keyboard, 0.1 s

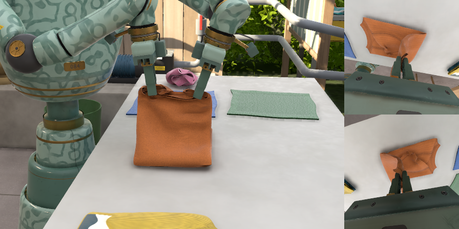R -47 307 1066, 14 99 -2, 10 1 99, 7. L 63 308 1045, -31 95 3, -11 0 -99, 7. Base. Camera 1269, 0 33 94, 100 0 0

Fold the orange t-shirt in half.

R> s2 x2 L> a1 s3 x3 B -2 2 0.0
